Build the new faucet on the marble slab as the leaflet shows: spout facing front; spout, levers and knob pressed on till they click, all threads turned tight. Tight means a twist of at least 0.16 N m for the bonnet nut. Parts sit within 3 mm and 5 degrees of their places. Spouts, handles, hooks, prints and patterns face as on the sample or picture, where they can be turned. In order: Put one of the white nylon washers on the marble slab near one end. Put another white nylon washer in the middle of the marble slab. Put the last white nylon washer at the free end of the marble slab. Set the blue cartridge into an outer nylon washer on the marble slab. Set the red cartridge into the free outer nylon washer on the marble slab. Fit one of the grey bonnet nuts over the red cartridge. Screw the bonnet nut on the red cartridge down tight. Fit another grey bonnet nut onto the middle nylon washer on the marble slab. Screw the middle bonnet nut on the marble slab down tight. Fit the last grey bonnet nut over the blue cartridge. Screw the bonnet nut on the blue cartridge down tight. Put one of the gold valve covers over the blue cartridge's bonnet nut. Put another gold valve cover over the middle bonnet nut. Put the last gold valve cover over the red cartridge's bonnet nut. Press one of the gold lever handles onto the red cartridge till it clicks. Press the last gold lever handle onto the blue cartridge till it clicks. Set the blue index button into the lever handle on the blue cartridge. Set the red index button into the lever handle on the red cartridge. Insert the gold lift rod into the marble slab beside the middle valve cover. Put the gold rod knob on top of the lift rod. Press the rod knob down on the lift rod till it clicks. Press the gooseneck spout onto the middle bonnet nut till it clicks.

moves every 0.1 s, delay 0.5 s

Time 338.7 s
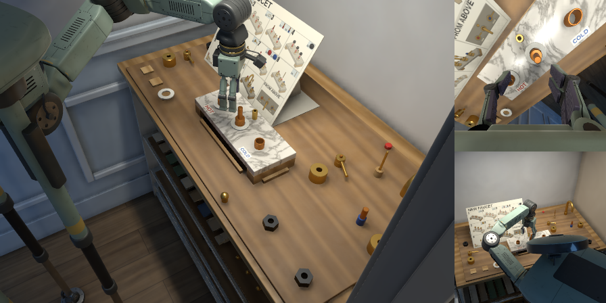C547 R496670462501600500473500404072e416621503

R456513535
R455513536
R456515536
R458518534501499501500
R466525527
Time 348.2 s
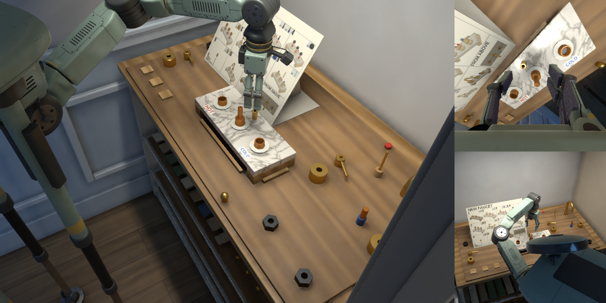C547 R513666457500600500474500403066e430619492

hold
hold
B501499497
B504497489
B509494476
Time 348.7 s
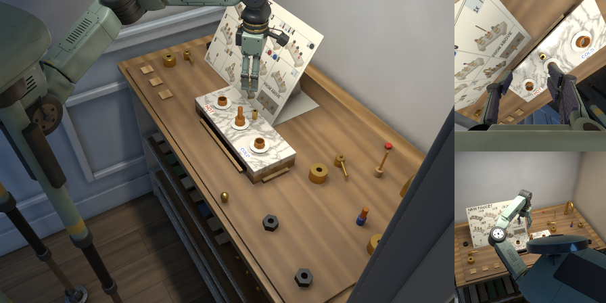C547 R512662471500600500474500403066e427619495

B515491462
B520488449
B523486440
B526483432
B527481426
B529480421
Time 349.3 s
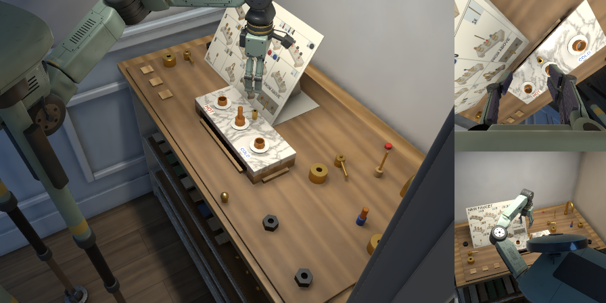C547 R516661467500600500471500404066e432618494

R501501500 B529480422
B529481424
B527482426
B525483432
B522485440
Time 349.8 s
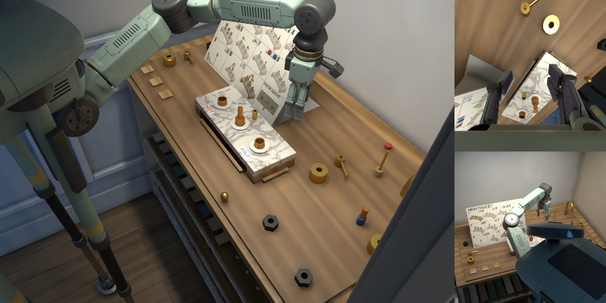C547 R543661437500600500451500413066e467618481

B519488451
B514491463
B509494476
B504498488
hold
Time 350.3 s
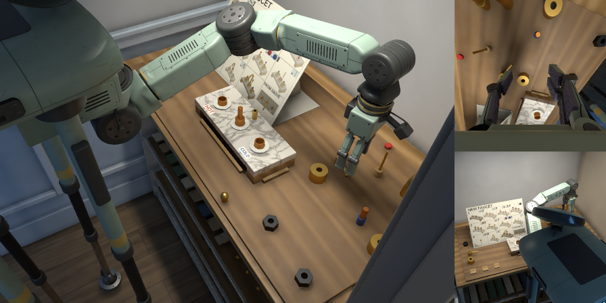C547 R567662392500600500430500429066e505619455

hold
hold
hold
R501505503500499500500
R501510508500498501470
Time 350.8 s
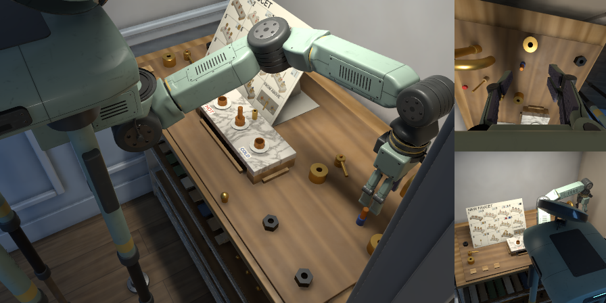C547 R574662370500600501422501438066e520618440

R502520516500496501500
R503528521500495500500
R504535522500495500500
R503535517499495500500
R502529510500496500500
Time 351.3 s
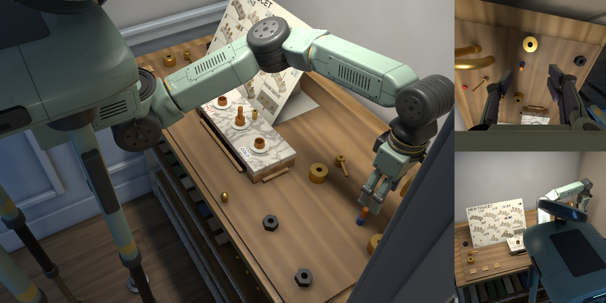C547 R574662371500600500422500438066e519619441

R500518504500497500500
R499508500
R500503500
hold
hold
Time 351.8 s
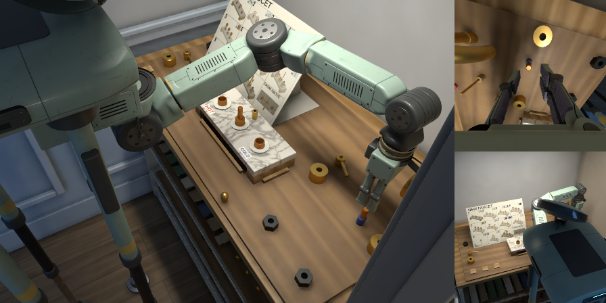C547 R575675379500600500426500432037e519625450

R500500500
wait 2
R500505500
R500511499
R500520499
R500525499
R499523500
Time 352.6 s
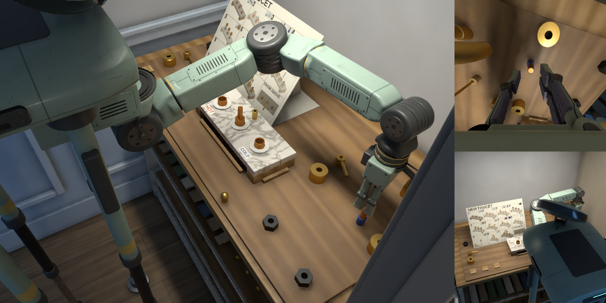C547 R576681381500600500429500430036e519627451

R500516500
R500508500
hold
hold
R500500500500500500464
